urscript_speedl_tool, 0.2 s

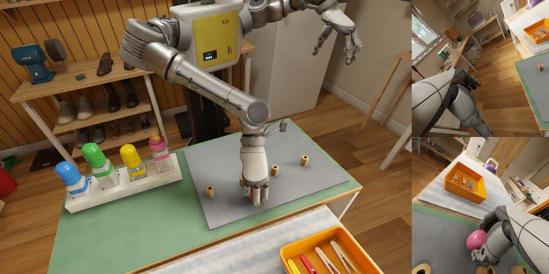R 100 538 346, 0 100 0, -8 0 -100, 41, tips 14 21 134, 25 79 135, 7 79 135, -11 43 71. L 414 317 739, 0 100 0, -67 0 74, 104, tips 9 10 133, 25 -112 135, 7 -113 135, -11 -113 131. Base. Camera 1413, -6 66 74, 100 9 0

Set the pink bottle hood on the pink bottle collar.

speedl(in_tool([0.000, 0.000, 0.000, 0.00, 0.00, 0.00]), a=5) # right
rq_move(196) # right
set_thumb([0.002, 0.042, -0.008]) # right
set_index([0.000, -0.017, -0.003]) # right
set_middle([0.000, -0.019, -0.004]) # right
set_ring([0.000, -0.001, -0.014]) # right
speedl(in_tool([0.000, 0.000, 0.000, 0.00, 0.00, 0.00]), a=5) # left
rq_move(0) # left
set_thumb([0.000, 0.000, 0.000]) # left
set_index([0.000, 0.000, 0.000]) # left
set_middle([0.000, 0.000, 0.000]) # left
set_ring([0.000, 0.000, 0.000]) # left
set_base([0.000, 0.000, 0.00])
